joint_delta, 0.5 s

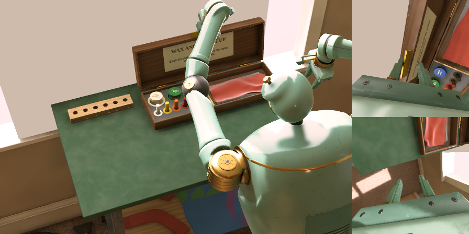R joints 122 60 -66 133 152 -134 35, 447 -239 964, 29 0 -96, 96 -1 29, 44. L joints 119 0 -56 46 89 -118 -14, 762 62 1033, 54 0 -84, -84 1 -54, 38. Torso joints 129. Base. Camera -755 707 2272, 66 -23 -72, -34 -94 -2

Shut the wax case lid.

L499515508555596390595492 B500500500
